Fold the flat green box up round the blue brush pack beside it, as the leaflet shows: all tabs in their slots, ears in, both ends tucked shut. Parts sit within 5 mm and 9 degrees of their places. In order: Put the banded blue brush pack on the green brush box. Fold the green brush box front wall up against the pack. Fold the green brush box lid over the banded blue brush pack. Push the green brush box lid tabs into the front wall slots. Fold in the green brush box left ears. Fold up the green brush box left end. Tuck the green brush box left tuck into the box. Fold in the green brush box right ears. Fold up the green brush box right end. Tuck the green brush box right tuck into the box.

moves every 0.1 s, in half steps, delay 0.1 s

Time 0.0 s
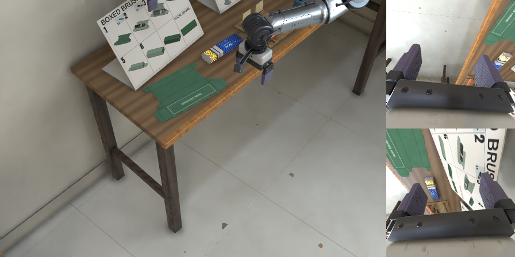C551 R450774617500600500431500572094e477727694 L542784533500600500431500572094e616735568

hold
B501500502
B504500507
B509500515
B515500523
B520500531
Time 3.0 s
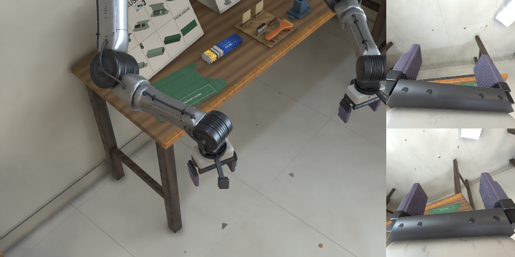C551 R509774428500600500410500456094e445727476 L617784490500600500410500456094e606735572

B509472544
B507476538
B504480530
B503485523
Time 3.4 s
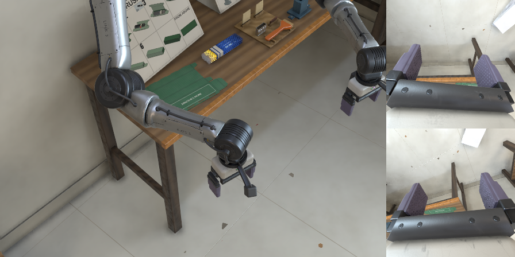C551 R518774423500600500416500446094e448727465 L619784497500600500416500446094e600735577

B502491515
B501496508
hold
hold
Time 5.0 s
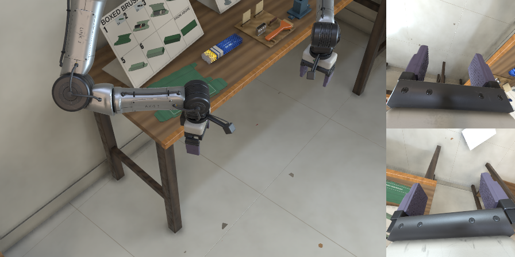C551 R493794480500600500479500402094e411738479 L590796540500600500430500572072e603728619

R441548619500458500500 L434532591500596500500
R441548619500458500500 L434532591500594500500
R443550615501458502500 L432534593501594502500
R446550609501460502500 L434534589501594502500
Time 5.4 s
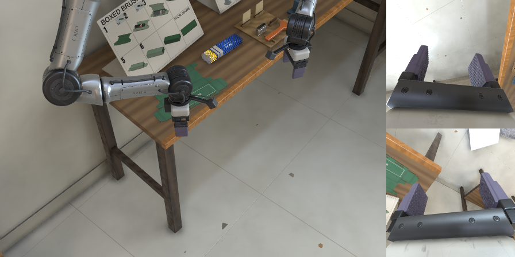C551 R482803502500600499506499400094e404739485 L577802556501600500484500599072e604724627

R447550607502462499500 L434536591500596500500
R448550605502464499500 L432536590500596500500
R450550601500464500500 L432536593500594500500
R453550596500466500500e497516537 L432536590500594500500
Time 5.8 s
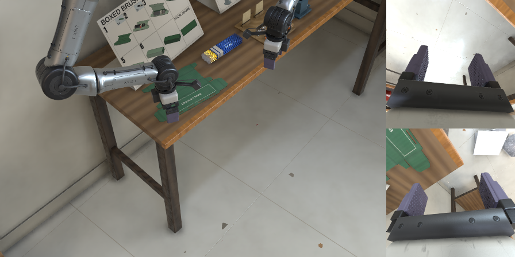C551 R470814524500600500534500406094e399741493 L563809575500600500551500586072e603721633

R455550589500468500500 L434538591501596502500
R465542573500474500500 L432540590501596502500
R473530555501480502500 L432540590500594500500
R485516529501488502500 L432542590500594500500
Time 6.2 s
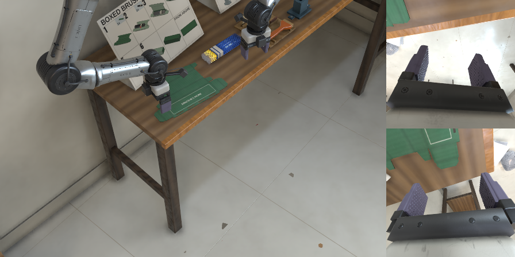C551 R461824543500600500554500416094e399744501 L549817594500600500595500533072e601723635

R494506508500496500500 L432544590500596500500
L434544591500594500500
L434544589501592502500
L445538574501578502500
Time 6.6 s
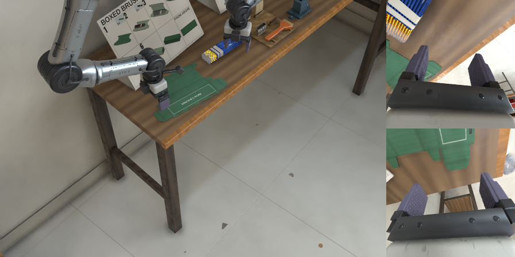C551 R459826546500600500558500419094e399745503 L534826613500600500594500465072e594729635

L459530554500558500500
L478516530500532500500
hold
L503500500
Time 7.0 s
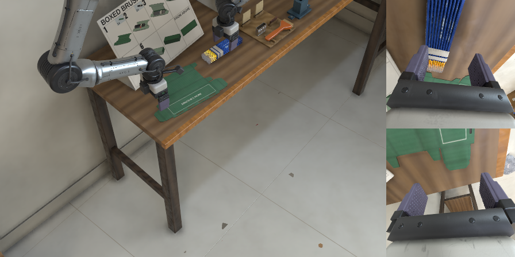C551 R459826546500600500558500419094e399745503 L525832625500600500569500428072e588735633

L503500500
hold
hold
L493506519500506500500
